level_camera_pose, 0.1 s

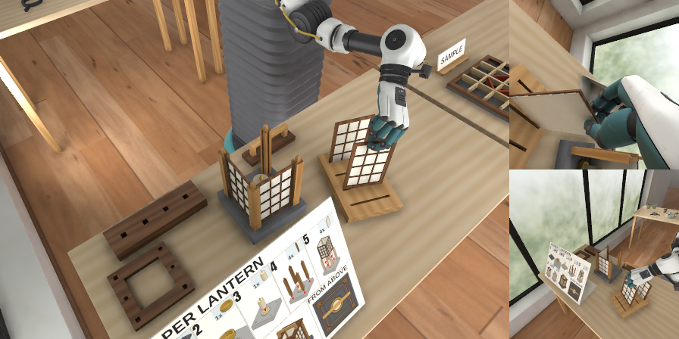R 255 637 568, -47 87 -18, 27 -5 -96, 0, tips 16 42 122, 21 57 124, 4 56 122, -10 41 66, -21 39 59. Base. Camera 833, -3 79 61, 100 3 0
R564659392453587482527495404000t500500500i500500500m500500500r500500500l500500500 B500500500

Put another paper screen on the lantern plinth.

R561653391454587479536496407000t502512495i500493497m501496498r500500499
